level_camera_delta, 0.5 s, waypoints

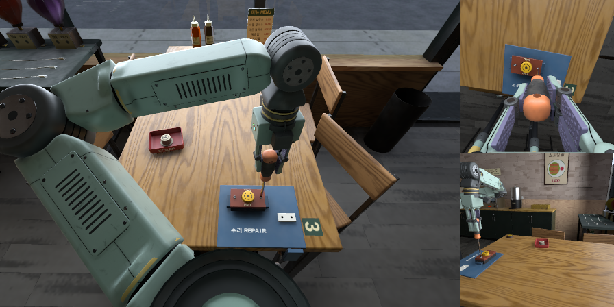R 87 396 304, 0 100 0, 99 0 15, 30. Base. Head 0 50. Camera 597, 0 77 64, 100 0 0

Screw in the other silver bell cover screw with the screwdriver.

R500502502500634500491 B500500500
